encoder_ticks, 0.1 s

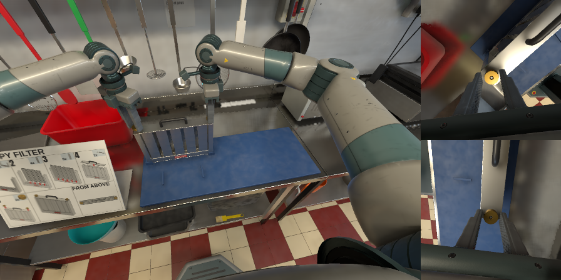R joints 86 27 -82 91 -94 96 -22, 649 -119 242, 0 0 -100, 100 -8 0, 36. L joints 89 34 -86 93 89 -92 23, 653 179 242, 1 -1 -100, -59 -81 0, 36. Torso joints 864. Base. Head -12 49. Camera 134 -15 701, 64 -13 -76, -20 -98 0
3022,2355,1119,3087,976,3146,1802,36,3058,2434,1064,3106,3058,998,2306,36,864,0,0,2048,1917,2603

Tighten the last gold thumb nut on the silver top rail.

3028,2355,1103,3087,981,3132,1365,36,3054,2434,1065,3108,3052,997,2739,36,867,0,0,2048,1918,2603
